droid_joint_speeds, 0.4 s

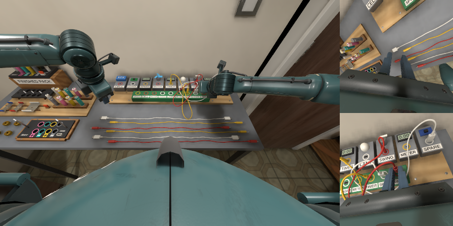R joints 86 44 -104 110 34 -64 85, 563 -175 76, 71 0 -71, -1 -100 0, 10. L joints 112 53 -111 122 81 -88 22, 429 251 150, 24 23 -94, -67 -66 -34, 23. Torso joints 369. Base. Head 0 52. Camera 105 0 470, 62 0 -79, 0 -100 0

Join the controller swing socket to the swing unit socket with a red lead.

[-0.08, -0.01, -0.03, -0.04, -0.10, 0.05, 0.05, 1.00, 0.00, 0.00, 0.00, -0.01, 0.00, 0.00, 0.00, 0.79, 0.000, 0.000, 0.000, 0.000, 0.00, 0.00]
